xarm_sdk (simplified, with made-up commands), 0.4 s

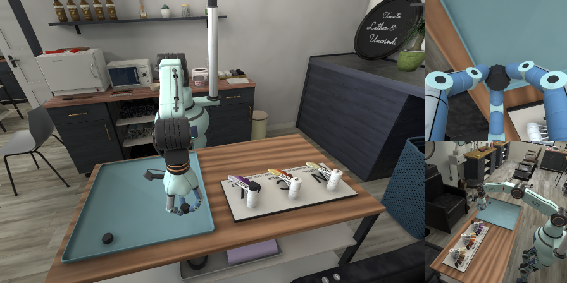R 685 -53 87, 1 -1 -100, -64 77 -1, 23, tips 0 -17 146, 18 10 147, -17 10 146. Base. Camera 1097 -42 567, -83 16 -53, 22 98 -3
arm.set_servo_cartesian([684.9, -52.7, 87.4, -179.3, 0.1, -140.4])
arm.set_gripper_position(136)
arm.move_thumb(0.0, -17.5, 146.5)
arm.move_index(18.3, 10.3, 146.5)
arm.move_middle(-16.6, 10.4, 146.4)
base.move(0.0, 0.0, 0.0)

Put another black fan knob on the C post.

arm.set_servo_cartesian([673.4, 13.8, 116.7, -179.7, 0.0, -122.9])
arm.set_gripper_position(45)
arm.move_thumb(0.0, -6.4, 141.7)
arm.move_index(4.7, 2.8, 139.8)
arm.move_middle(-2.6, 1.8, 139.3)
base.move(0.0, 0.1, 0.0)
